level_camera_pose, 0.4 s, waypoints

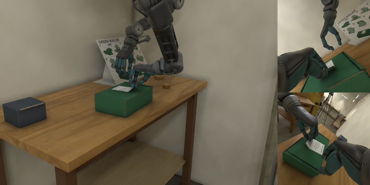R -58 283 1249, 1 100 1, -49 1 -87, 30, tips 15 24 125, 21 69 125, 4 69 125, -12 69 122. L -14 309 1127, -44 87 21, 79 49 -37, 0, tips 16 -39 124, 21 -50 125, 4 -51 124, -12 -46 121. Base. Camera 419, 0 30 96, 100 -1 0
R485571562501600501451501413030t500500500i500500500m500500500r500500500 L497577532456587521579549463000t500500500i500500500m500500500r500500500 B500500500

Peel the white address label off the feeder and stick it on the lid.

Rm500500499 L496576532456587523577549460000t501490497i500506498m500501499r501502499
